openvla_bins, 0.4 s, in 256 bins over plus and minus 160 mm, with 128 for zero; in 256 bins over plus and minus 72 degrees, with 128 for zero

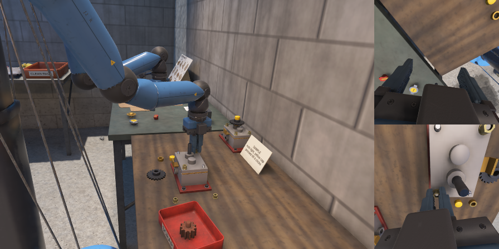R 32 92 967, -4 93 36, -91 11 -39, 13. L -128 -87 1178, -4 93 36, -53 28 -80, 94. Base. Camera 517, 4 -93 -36

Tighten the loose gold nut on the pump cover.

128 128 128 128 128 128 65 128 128 128 128 128 128 255 128 128 128
